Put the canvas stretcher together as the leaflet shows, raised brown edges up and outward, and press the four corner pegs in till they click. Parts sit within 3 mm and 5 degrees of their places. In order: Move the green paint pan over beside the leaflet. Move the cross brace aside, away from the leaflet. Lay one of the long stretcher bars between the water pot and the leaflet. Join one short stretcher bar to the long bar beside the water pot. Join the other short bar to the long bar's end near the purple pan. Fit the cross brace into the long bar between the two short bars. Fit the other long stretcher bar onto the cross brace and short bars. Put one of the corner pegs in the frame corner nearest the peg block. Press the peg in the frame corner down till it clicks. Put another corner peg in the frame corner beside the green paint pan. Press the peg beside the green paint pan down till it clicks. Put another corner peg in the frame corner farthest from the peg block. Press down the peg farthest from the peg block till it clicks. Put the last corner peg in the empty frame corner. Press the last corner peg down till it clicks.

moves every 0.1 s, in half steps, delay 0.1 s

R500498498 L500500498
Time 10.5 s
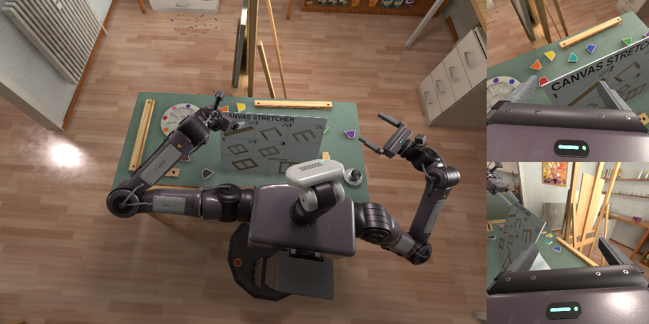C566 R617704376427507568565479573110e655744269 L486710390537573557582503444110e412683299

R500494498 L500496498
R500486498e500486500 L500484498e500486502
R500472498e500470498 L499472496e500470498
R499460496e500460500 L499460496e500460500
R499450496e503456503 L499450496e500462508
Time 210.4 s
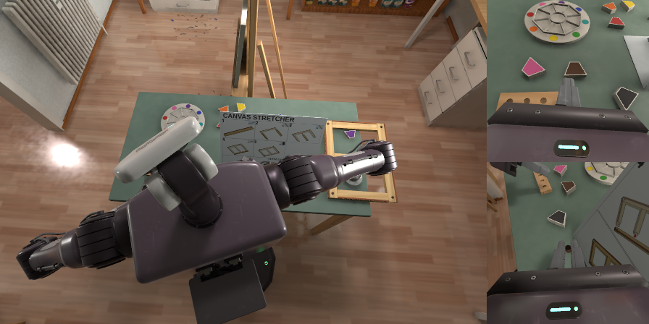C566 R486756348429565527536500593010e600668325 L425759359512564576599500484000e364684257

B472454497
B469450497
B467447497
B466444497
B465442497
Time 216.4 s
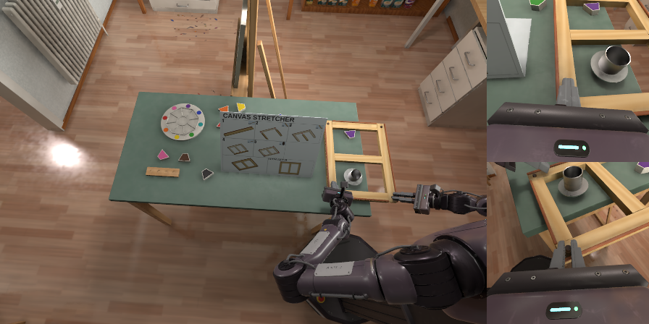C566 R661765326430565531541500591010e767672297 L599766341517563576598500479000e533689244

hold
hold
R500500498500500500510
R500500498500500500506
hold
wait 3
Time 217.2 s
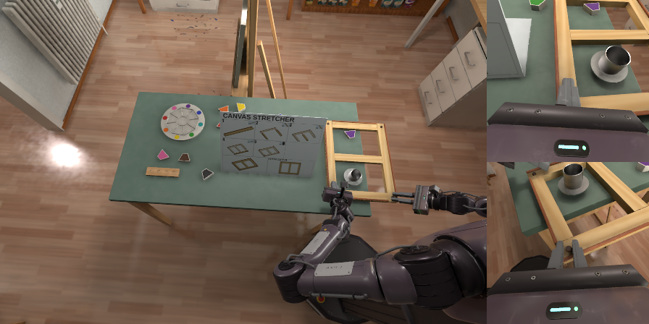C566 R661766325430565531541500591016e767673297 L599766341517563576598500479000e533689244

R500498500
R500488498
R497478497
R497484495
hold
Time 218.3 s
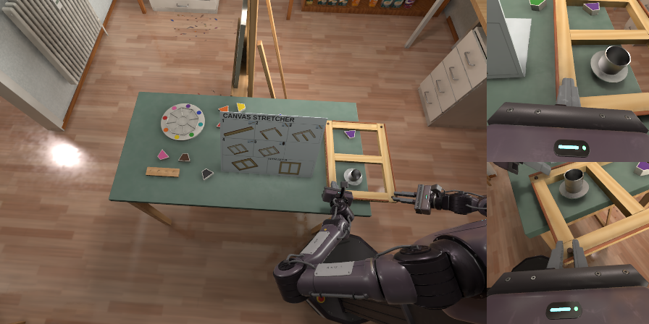C566 R661763325430565531541500591014e768671297 L599766341517563576598500479000e533689244

hold
R500500498 L497512495
R502508498 L496522493
R502516498 L496534491
R502520498 L495538487
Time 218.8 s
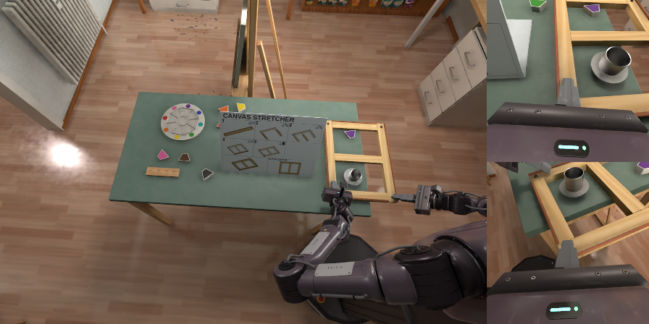C566 R661765325430565531541500591000e768671297 L599766341517562577598499479000e533689244

R502522500
R506530499
R506534501
R508536500
hold
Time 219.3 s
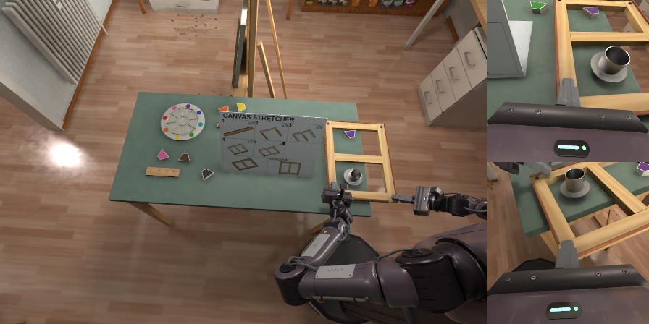C566 R660766325428561532540500591000e767673296 L599766340517560578598499479000e534689244

L496538493
R512536499
R512534499
R508520500496500489500
R504504501
R500502502
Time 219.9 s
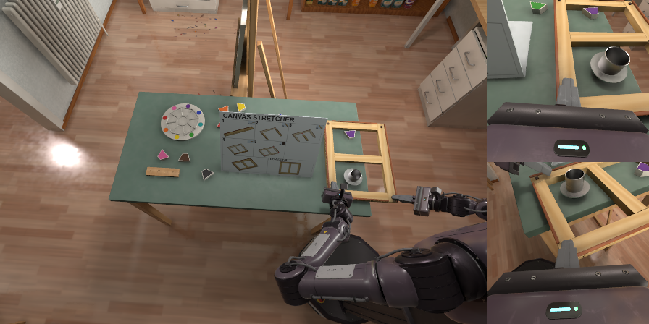C566 R661766324428562532540500591000e767673296 L599766341517560578598499479000e534690244

R497502503
hold
hold
R498476502 L498510490
R498446502500500498540 L498482490489500504540
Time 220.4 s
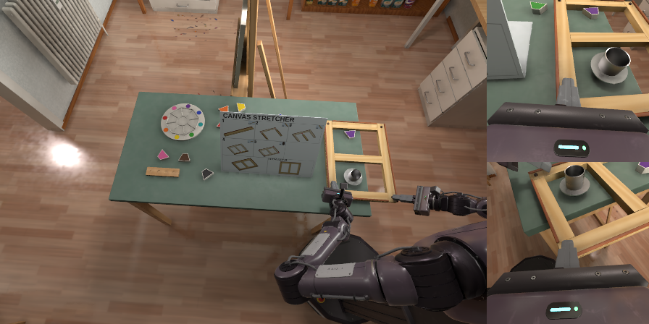C566 R661765324430564531540500591000e767673296 L599766341517560578598499479000e533689244

R498420502500500500540 L495442485494500501540
R500410498500500500540 L492412465498500500540
R501420494500500500540 L489416437500500500540
R500442492500500500540 L486428425500500500540
R500470498500500500539 L486446435500500500540
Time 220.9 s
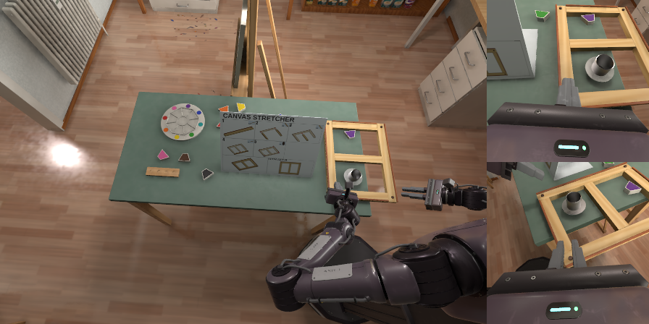C566 R661746325431565531540500591021e772658297 L597751333516564575598500479005e526678239

L488462455500500500540
L495480477500500500526
hold
hold
R501500496
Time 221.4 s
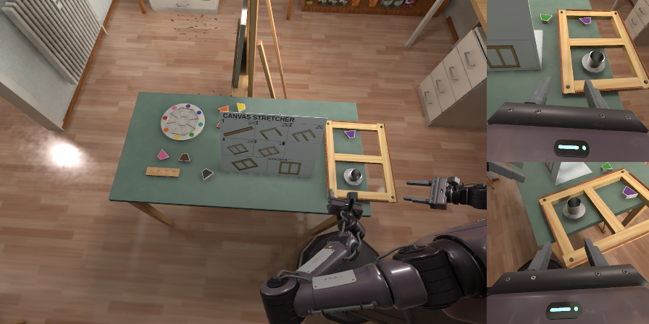C566 R661742325431565531540500591060e772655297 L594742323516565575598500479060e522666234

hold
hold
L500502498
hold
L500502498
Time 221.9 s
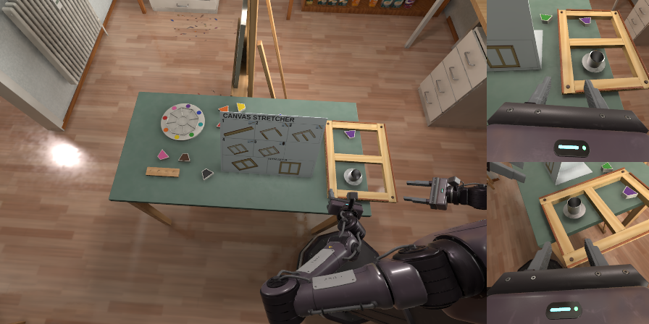C566 R661742325431565531540500591060e772655297 L594742323516564575598500479060e522666234

hold
hold
hold
hold
hold
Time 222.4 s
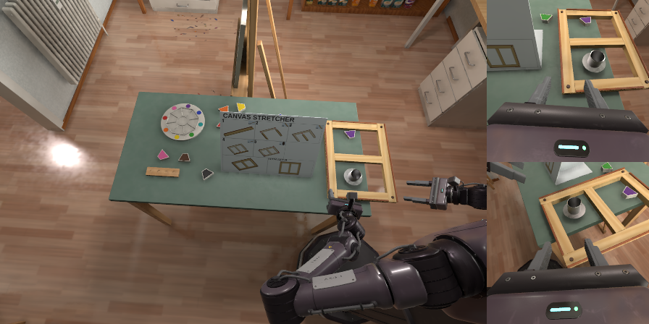C566 R661742325431565531540500591060e772655297 L594742322516564575598500479060e522666234

hold
hold
hold
hold
hold
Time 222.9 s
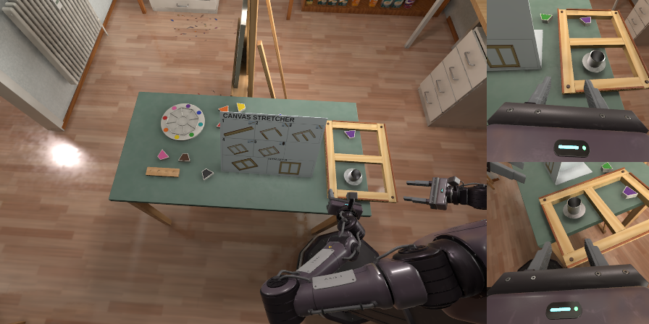C566 R661742325431565531540500591060e772655297 L594742323516565575598500479060e522667234

done
